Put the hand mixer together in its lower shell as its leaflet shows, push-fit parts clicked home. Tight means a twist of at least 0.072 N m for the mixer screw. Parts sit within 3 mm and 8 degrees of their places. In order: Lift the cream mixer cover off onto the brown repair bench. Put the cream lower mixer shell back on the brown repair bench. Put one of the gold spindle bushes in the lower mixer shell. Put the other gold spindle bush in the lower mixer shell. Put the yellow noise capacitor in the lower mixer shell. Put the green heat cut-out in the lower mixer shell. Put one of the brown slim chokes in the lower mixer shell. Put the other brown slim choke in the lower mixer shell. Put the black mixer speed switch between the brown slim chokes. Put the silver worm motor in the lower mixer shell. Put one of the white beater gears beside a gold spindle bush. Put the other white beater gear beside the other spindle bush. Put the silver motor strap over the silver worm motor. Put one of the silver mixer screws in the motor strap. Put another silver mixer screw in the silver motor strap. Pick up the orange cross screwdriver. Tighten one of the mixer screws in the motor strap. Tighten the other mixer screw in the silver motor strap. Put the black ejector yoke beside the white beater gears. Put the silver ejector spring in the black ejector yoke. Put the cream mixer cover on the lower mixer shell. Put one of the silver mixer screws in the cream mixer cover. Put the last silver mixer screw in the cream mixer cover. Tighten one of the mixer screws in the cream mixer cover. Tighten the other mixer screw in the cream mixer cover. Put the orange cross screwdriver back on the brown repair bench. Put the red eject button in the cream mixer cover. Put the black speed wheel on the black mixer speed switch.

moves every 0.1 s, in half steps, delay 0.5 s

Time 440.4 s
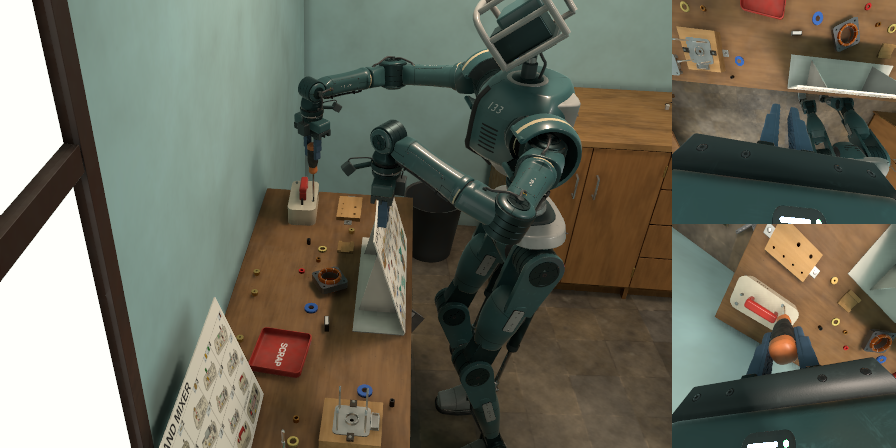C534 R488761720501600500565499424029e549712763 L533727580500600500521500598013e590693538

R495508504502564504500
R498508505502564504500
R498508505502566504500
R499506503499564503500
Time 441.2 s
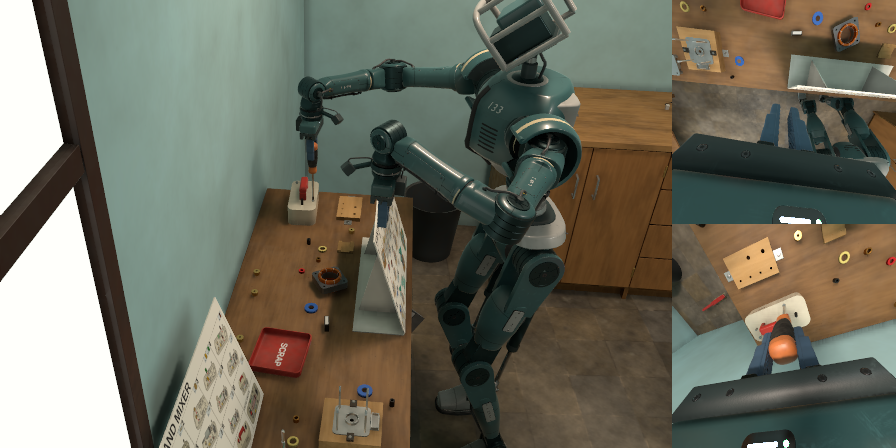C534 R488761721500600500473500404029e549714763 L532727580500600500521500598013e590693538

R501508502501566502500
R502508504501566502500
R502508504501564502500
R501506502501564502500
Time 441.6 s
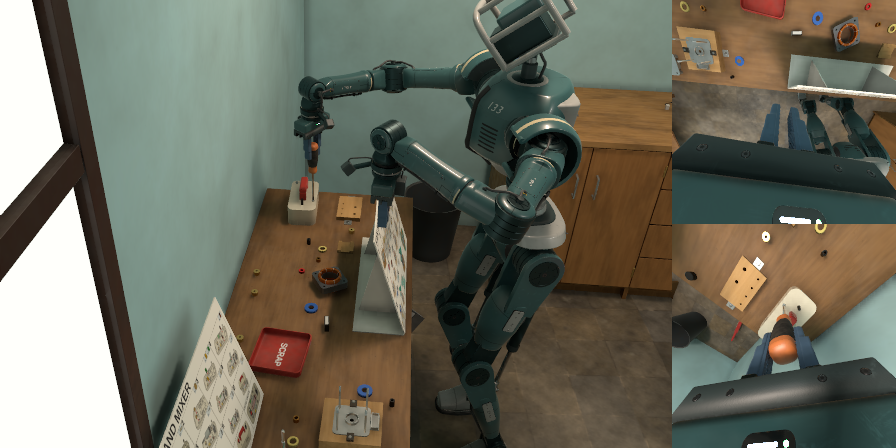C534 R488761721500600500431500428029e550715763 L533727580500600500521500598013e590693538

R501508502502564499500
R503508501502564499500
R500500500500496500500
R498500501
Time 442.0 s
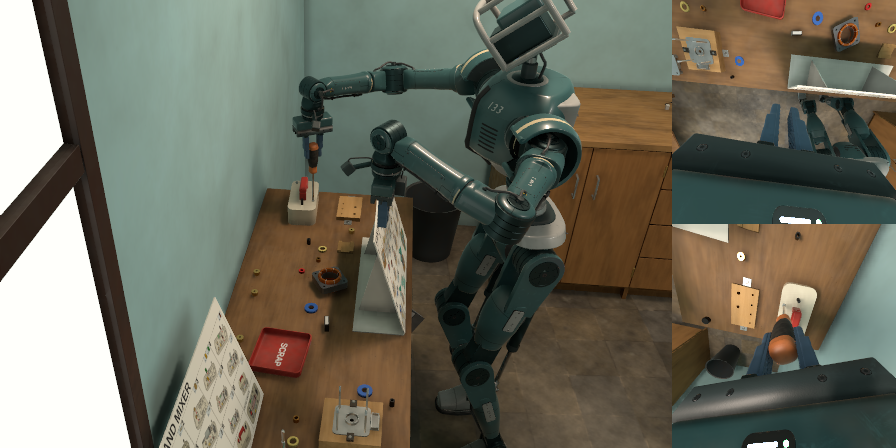C534 R488761721500600500405500470029e550717763 L533727580500600500521500598013e590693538

hold
hold
hold
R500494500
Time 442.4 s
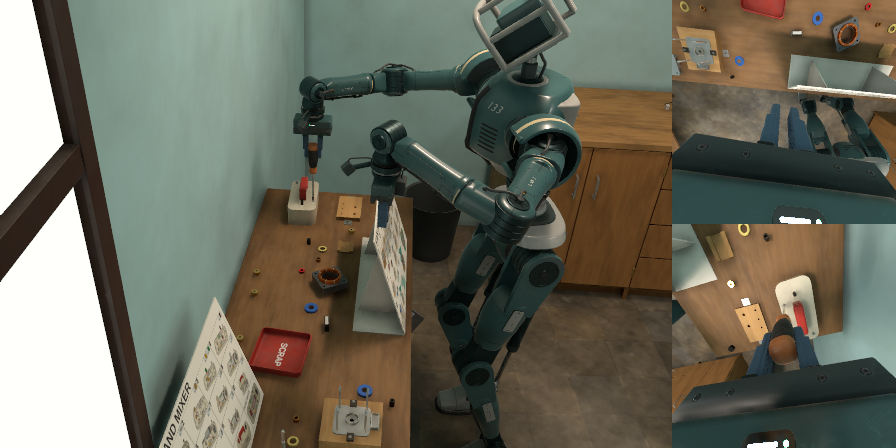C534 R489761721500600500401500517029e550718763 L532727580500600500521500598013e590693538

R500490500500492500500
R498490501500452500500
R497496499500412500500
R497498497500396500500
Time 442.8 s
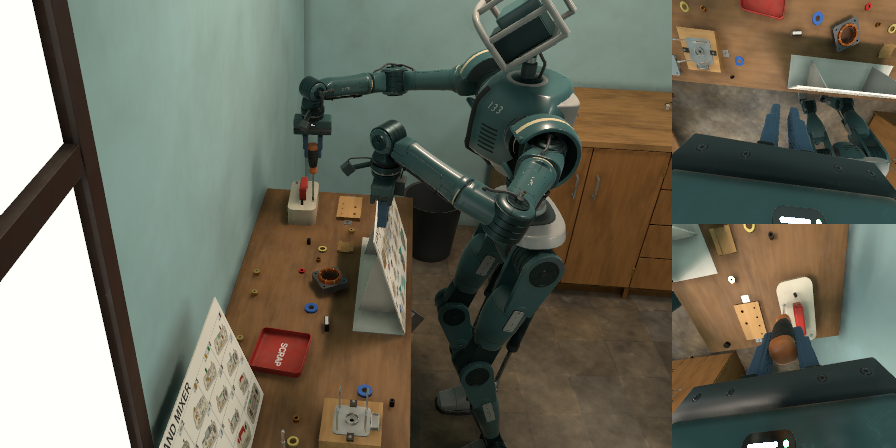C534 R488761722500600499400500503029e550718763 L532727580500600500521500598013e590693538

R497500497499392498500
R497500499499390498500
R499500498500390500500
R499498498500392500500
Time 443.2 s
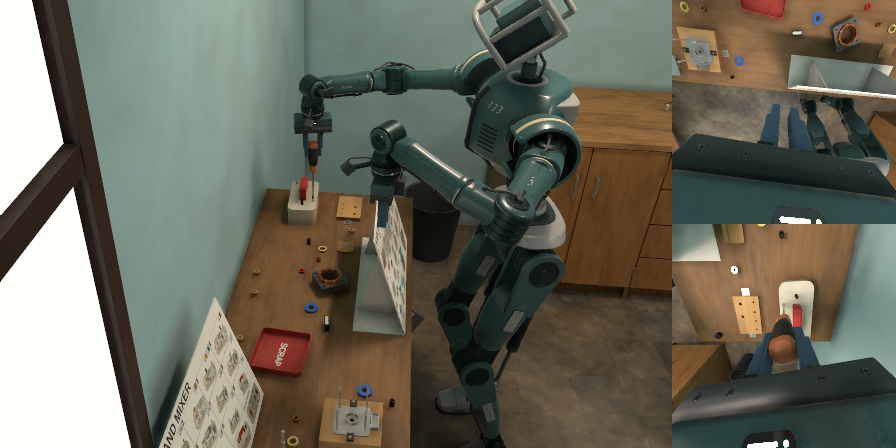C534 R488760722500600500402500478029e550717763 L532727580500600500521500598013e590693538

R500500496500392500500
R500500496499392498500
R501500497499392498500
R503498497499392498500
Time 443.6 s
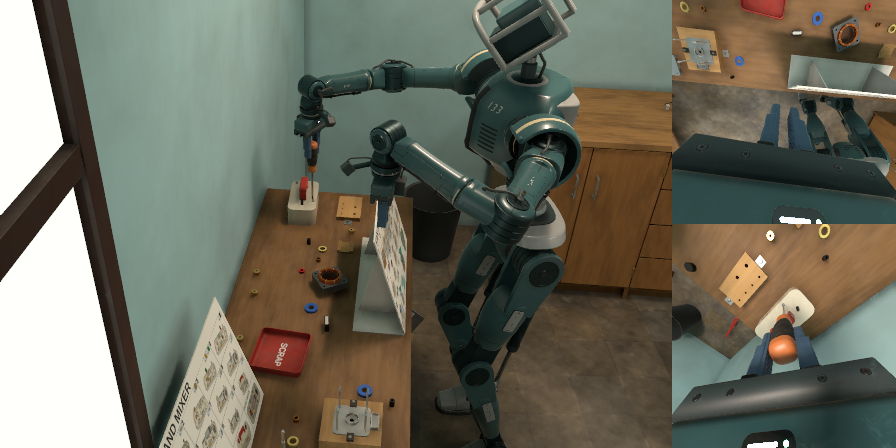C534 R488760721500600499451500413029e549715763 L532727580500600500521500598013e590693538

R504500498500390500500
R502500499498390501500
R502498499499392498500
R504498498499392498500
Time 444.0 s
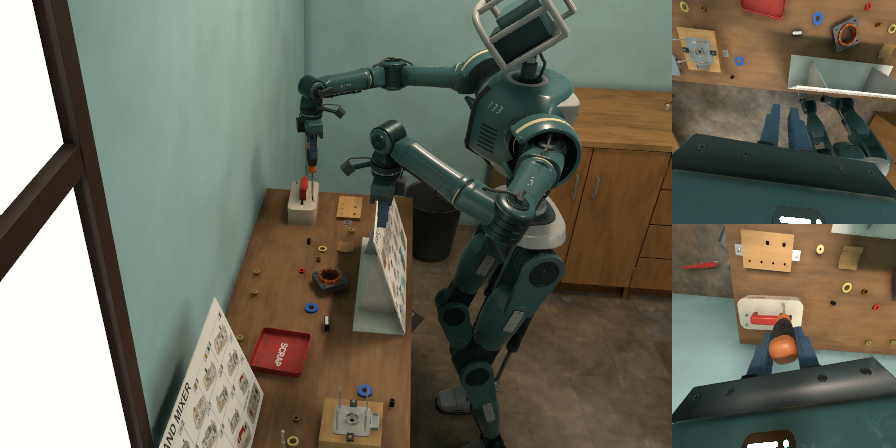C534 R488760720500600500531500405029e549713763 L532727580500600500521500598013e590693538

R504500498499390498500
R505500502500390500500
R503500503500392500500
R502500504499392498500
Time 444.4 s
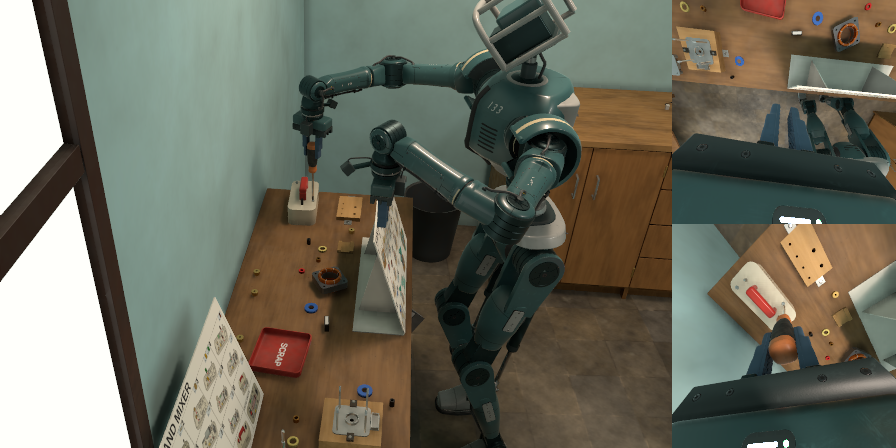C534 R488760720500600499591500460029e549711764 L532727580500600500521500598013e590693538

R501500502499390498500
R502500504500390500500
R502500504500392500500
R502498504500392500500
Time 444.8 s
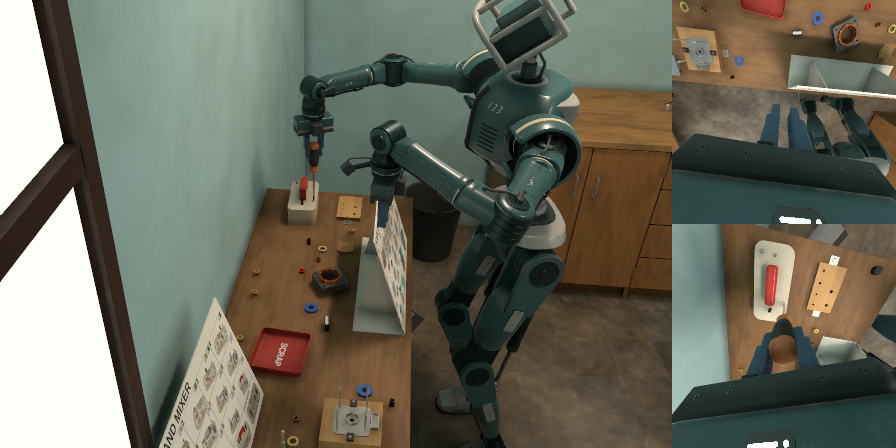C534 R489760720500600499591501541029e549710764 L532727580500600500521500598013e590693538

R499498503500398500500
R499500503500436500500
hold
hold
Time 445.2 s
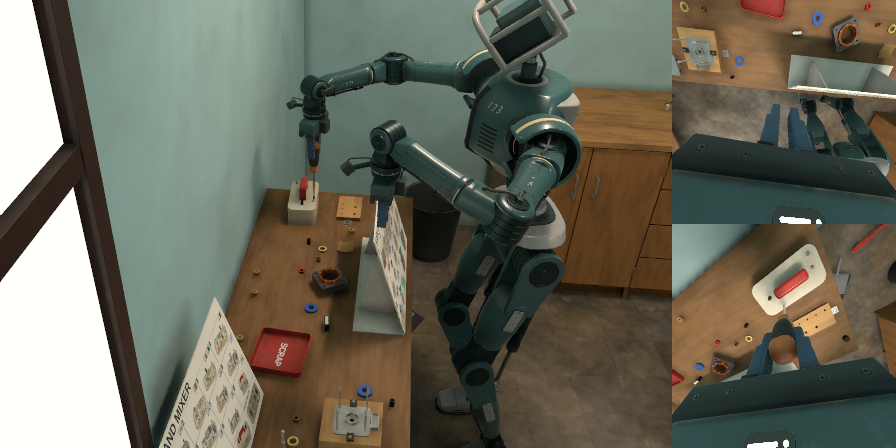C534 R489760721500600499531501595029e550709765 L532727580500600500521500598013e590693538

hold
hold
hold
hold
